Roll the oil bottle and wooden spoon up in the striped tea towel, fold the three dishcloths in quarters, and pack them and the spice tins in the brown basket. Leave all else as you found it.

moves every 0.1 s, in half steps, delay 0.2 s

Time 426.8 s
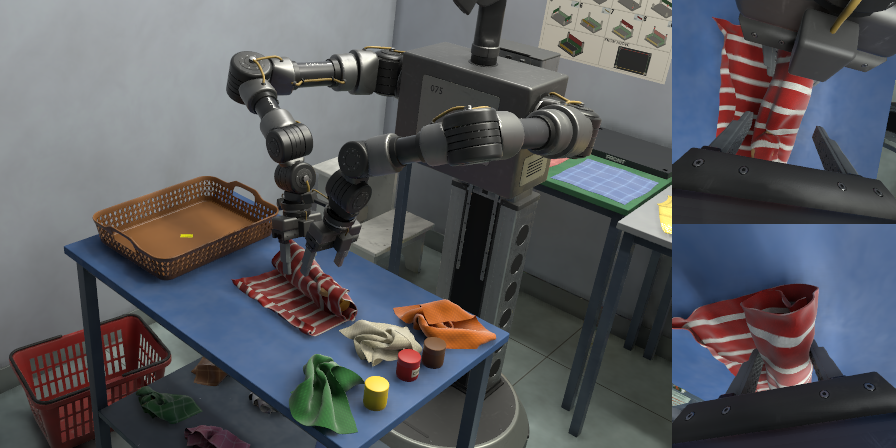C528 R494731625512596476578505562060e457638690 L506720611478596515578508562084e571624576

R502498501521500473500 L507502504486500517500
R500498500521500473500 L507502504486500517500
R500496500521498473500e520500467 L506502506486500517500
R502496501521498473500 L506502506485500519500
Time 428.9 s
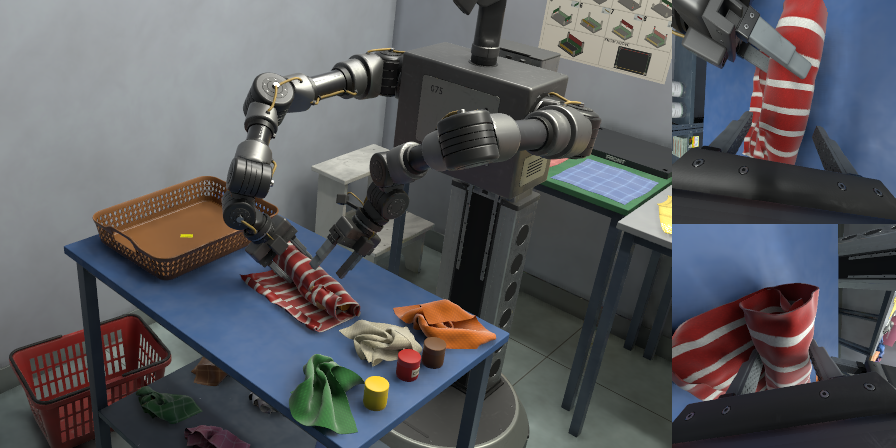C528 R494730625563576516562439549060e470644668 L508724613444582487566554552084e569626577

hold
hold
hold
L500500500
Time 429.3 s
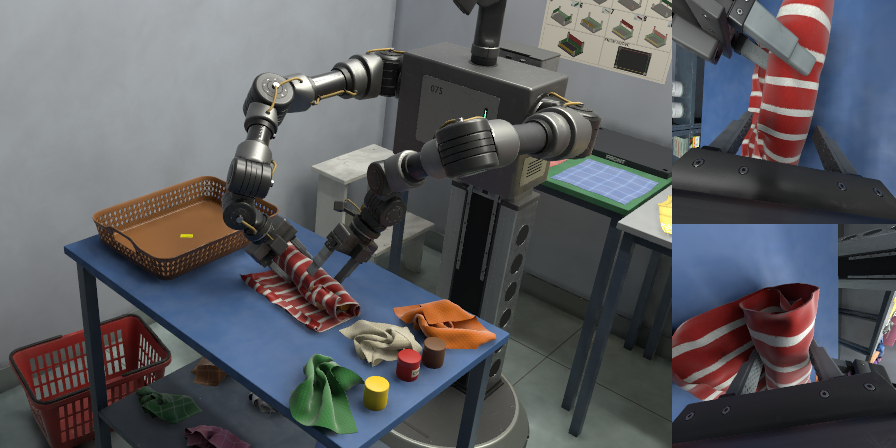C528 R494730625563576516562439549060e470644668 L507726612443581487566555552084e569630576

L498504499
L496508498
L496510498
L496508498
L495508497
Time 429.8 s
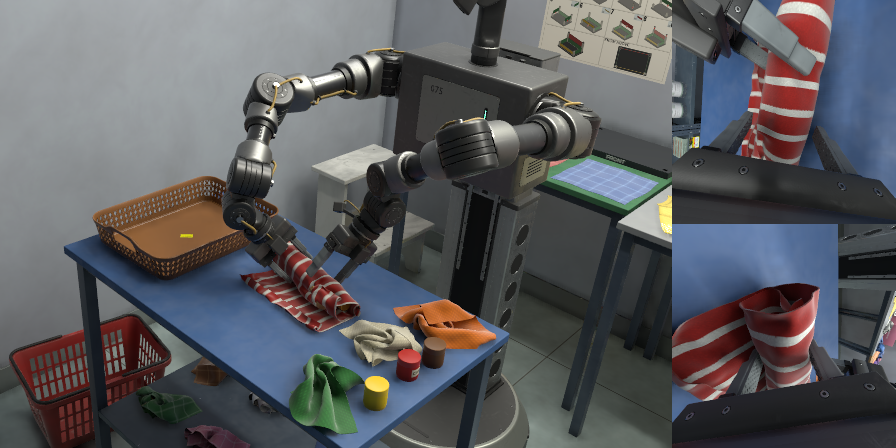C528 R494730625563576516562439549060e470644668 L507727611443581487566555552084e569631576

L496510495
L497510496
L496508498
hold
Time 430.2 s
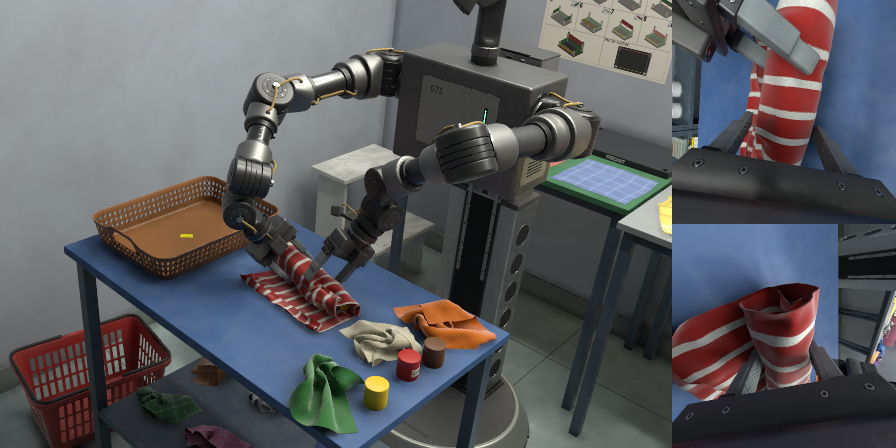C528 R494730625563576516562439549060e470644668 L506730611443581487566555552084e569633576

L500500500
hold
hold
L502498501500500500460
L502498501500500500460
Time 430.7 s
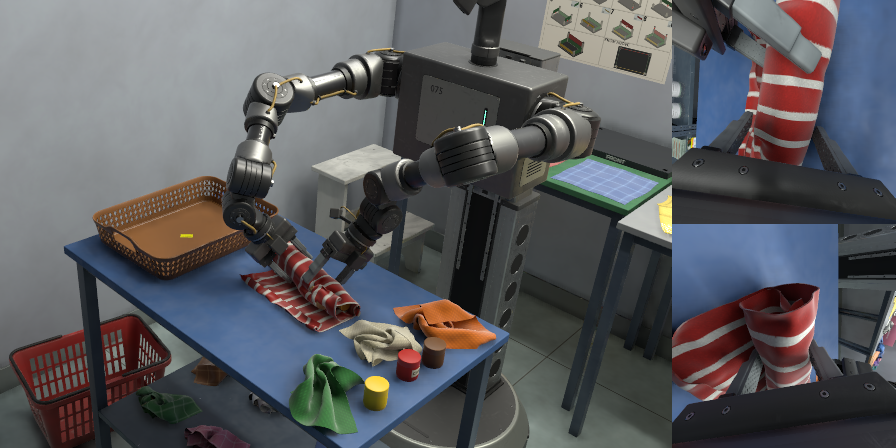C528 R494730625563576516562439549060e470644668 L505731610443581487566554552084e569634576

L500500500500500500460
L500500500500500500490
R502498501501498498500 L498498499500500500490
L500498500499500502490
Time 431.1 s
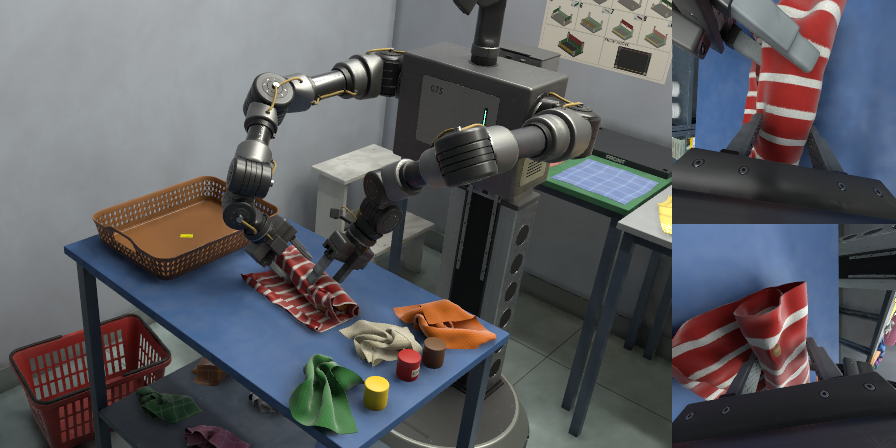C528 R494730625563576516562439549060e470644668 L505731610443581487566554552060e569634576

L500498500499500502490
L500498500499500502490
L498498499500500500490
L498498499500500500490e498492504
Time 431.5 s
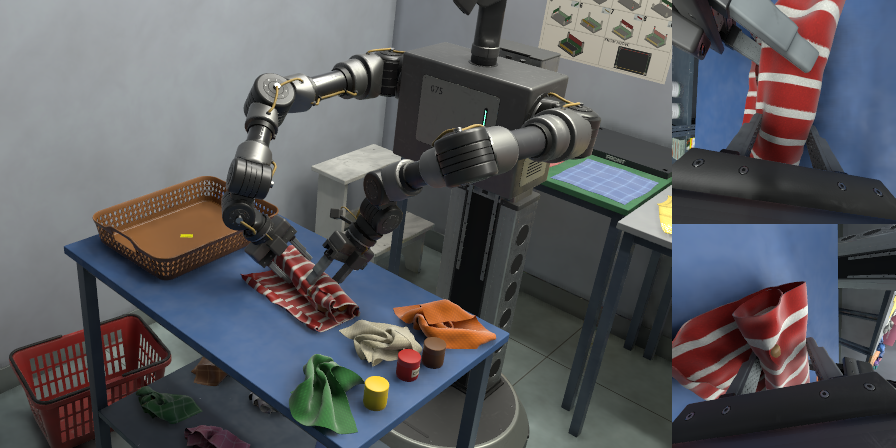C528 R494730625563576517562438549060e471644668 L505731610443581487566554552060e569634576

L500498500499500502490
L500498500
hold
hold
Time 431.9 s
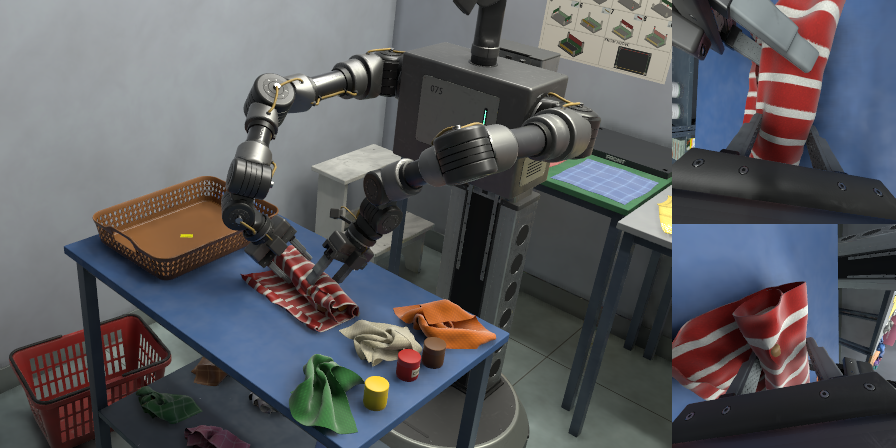C528 R494730625563576517562438549060e471644668 L505731610443581488566554552060e569633576

hold
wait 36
R505498503498498499510
R509496505498496499509
R507492504
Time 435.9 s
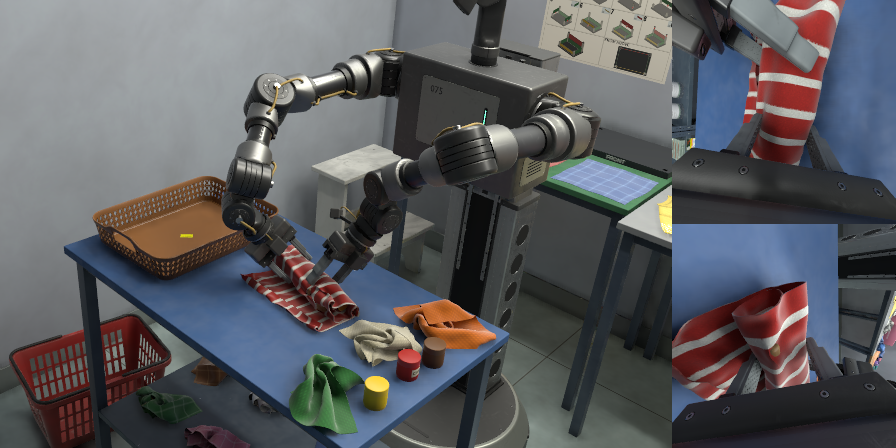C528 R494730625563576516562438549060e471644668 L505731610443581488566554552060e569633576

R503488499500498500500
R496486498494500506500
R493484496488500514500
R491478495482500520500
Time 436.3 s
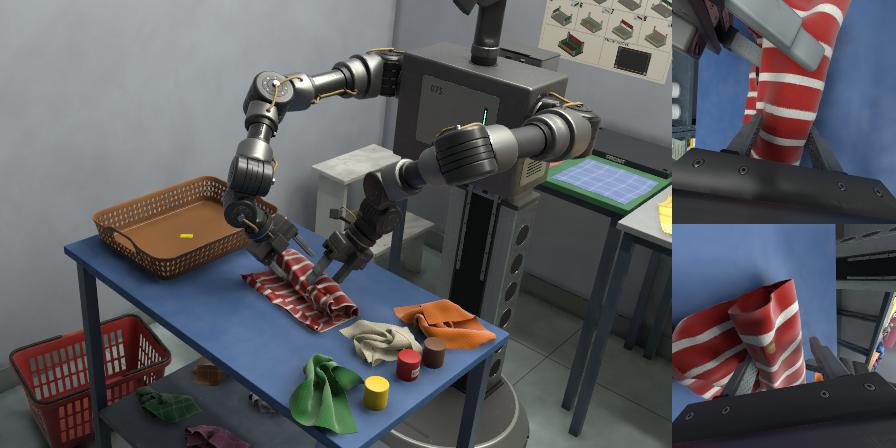C528 R494728625562577517562439550069e470643668 L505731610443581488566554552060e569633576

R492474494481500522500
R494480494488500514500
hold
R500500500499500502500
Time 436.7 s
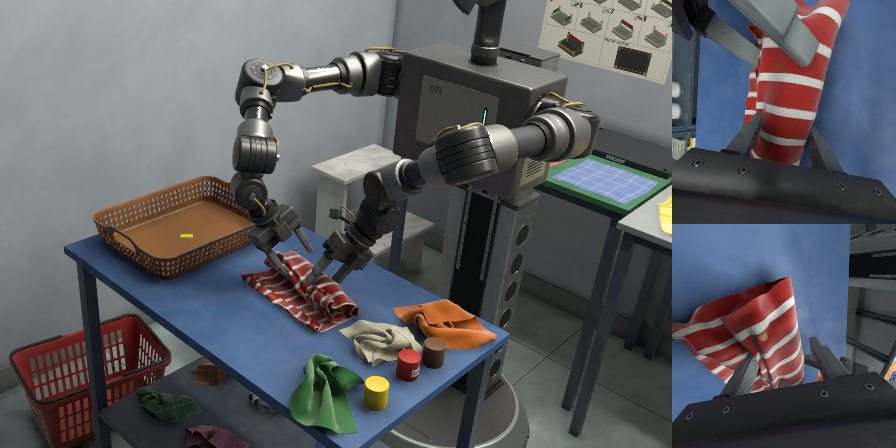C528 R493724624551586507569455556069e464639677 L505731610443581487566554552060e569633576

hold
hold
R498494499494500508515 L500496500507498490500
R496488498488500518500 L499496497515498481500
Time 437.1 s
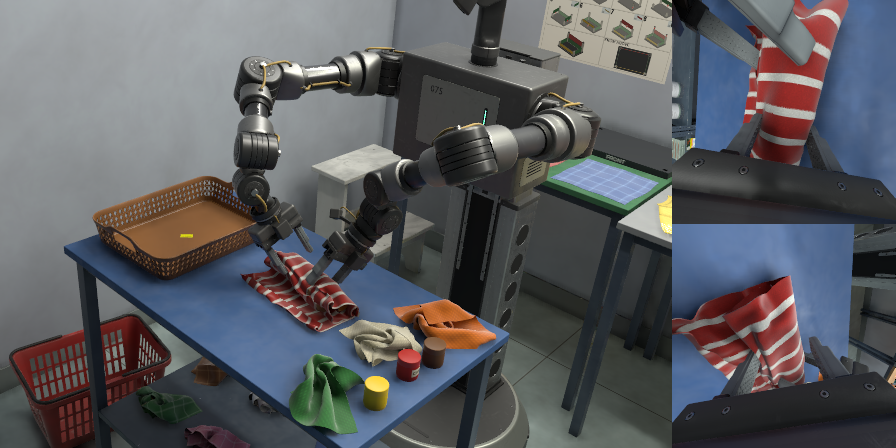C528 R492724624549587506570456557069e463638678 L505731610443581488566554552060e569633576

R498482499483500523500 L499494497519500478500
R501482498481500524500 L500494500519500478500
R504482500481500524500 L502494501519500478500
R505484503481500522500 L500494500517500477500
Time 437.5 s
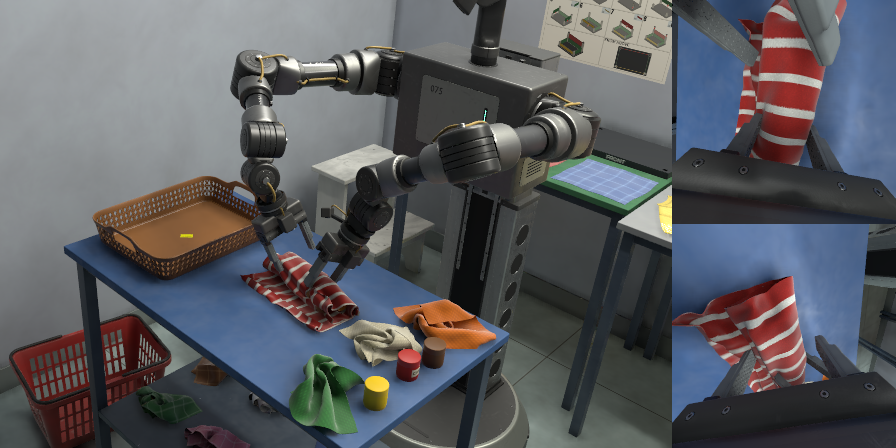C528 R492721623538593497575471560084e461635683 L505731610455589497572538558060e570632575

R505488503481500522500e489482524 L498496499517500477500
R505494503481500522500e492486519 L498498499519500478500
R507498504483500523500 L500498500519500478500
R507498504483500523500 L500498500519500478500
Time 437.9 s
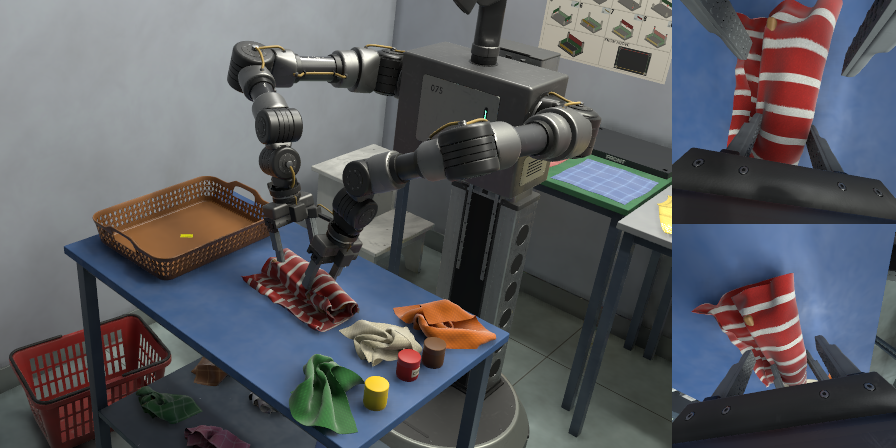C528 R493718623521596484578493563084e458631689 L504730610471595509577517562060e570631575

R507498504481500522500 L500498500519500478500
R506500506481500522500 L500496500519500478500
R506500506481500522500 L500498500517500477500
R507500504481500522500 L499498497517500477500
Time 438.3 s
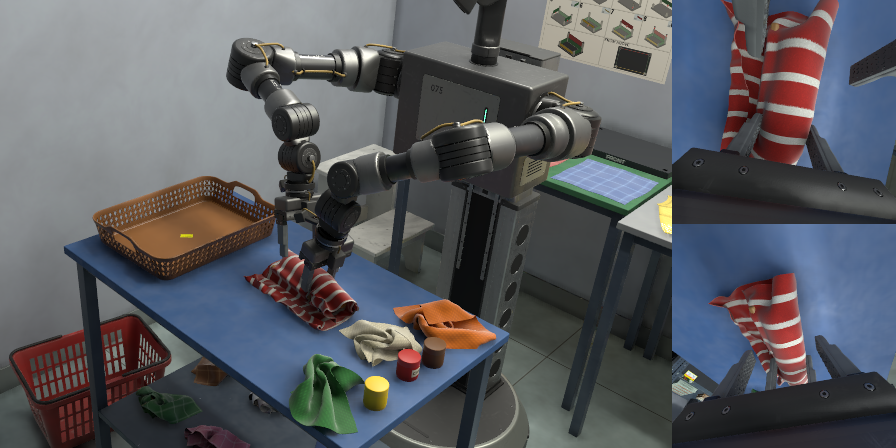C528 R494718624505595471577515562084e457630691 L504729609488596523578495563060e567632578

R507500504483500523500e511492479 L499498497519500478500
R505500503483500523500e514494474 L498498499519500478500
R506500501481500522500 L500498500519500476500
R507502504482500520500 L500498500517500477500
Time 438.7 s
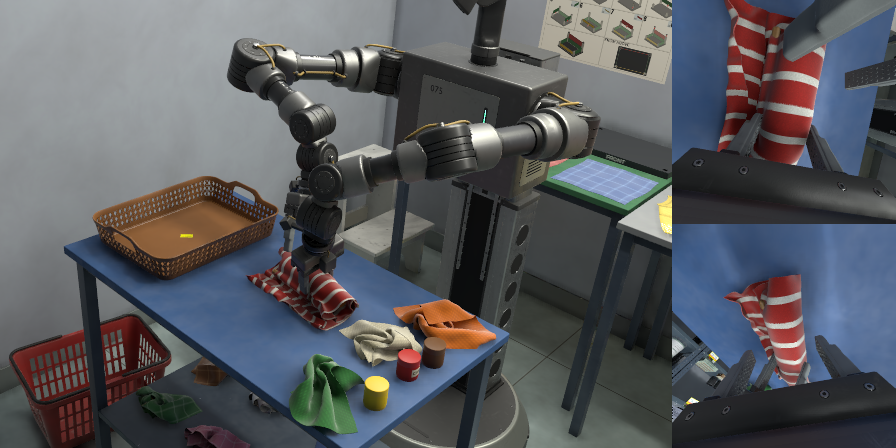C528 R495718625489590458573536559084e458630689 L504729609504593536575473561060e562636585

R504502502491500513500 L499498502509500487500
R502500501497500505500 L501500503505500496500
hold
hold
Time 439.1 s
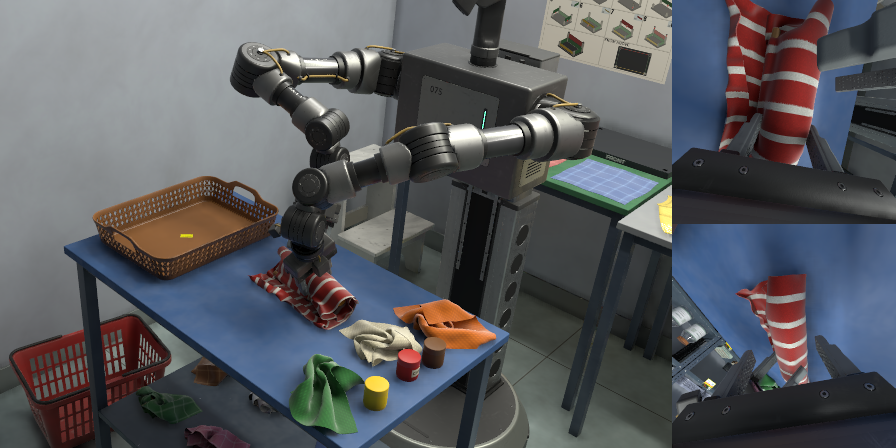C528 R496719626479584450568550555084e461631683 L504728609515588545571459557060e555641596

hold
hold
hold
hold
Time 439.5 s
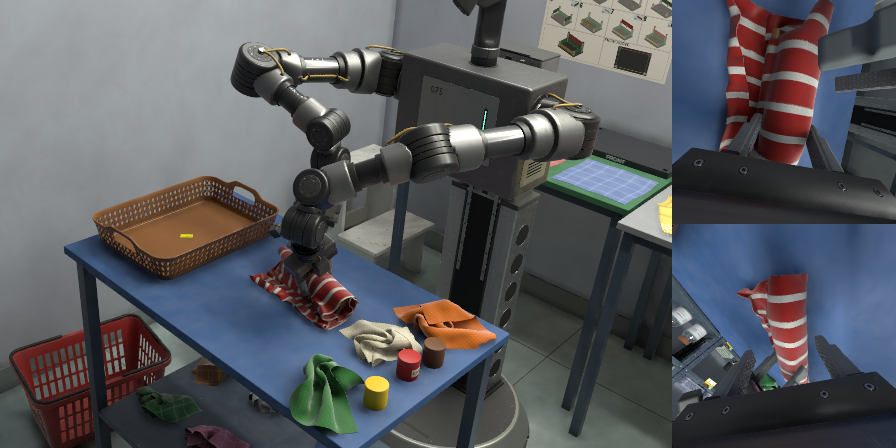C528 R496719626479584450568550554084e461631683 L504728609515588545571458557060e555641596

hold
R500500500
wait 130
R501502498492498507492
R505506496484496512500
R505508496481494515500
R505508496481494515500 L502498501
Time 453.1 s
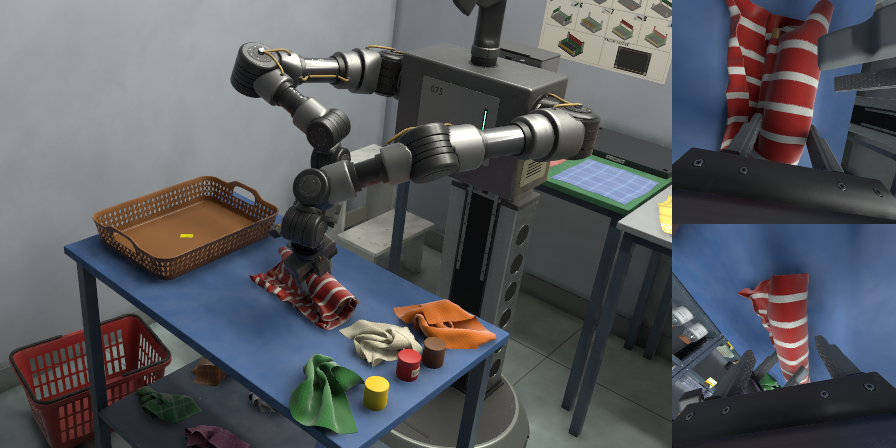C528 R496719625478582448566552554084e461632682 L504728609515588545571458557060e555641596

R503508495479496514500
R505508496479496514500 L500496500
R505506496481494515500
R505506498483494516500 L502494501
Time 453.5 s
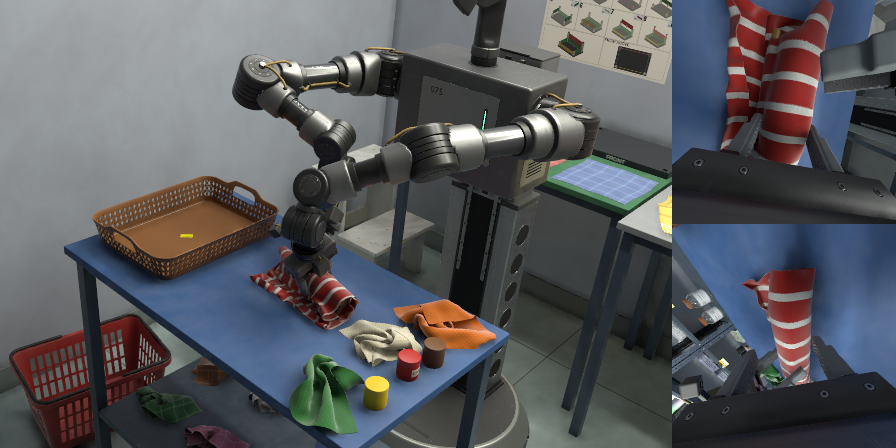C528 R497721624472571436558566547076e462638680 L504728609515588545571458557060e555641596

R503502499488498509500
Re501506494
hold
L500498500
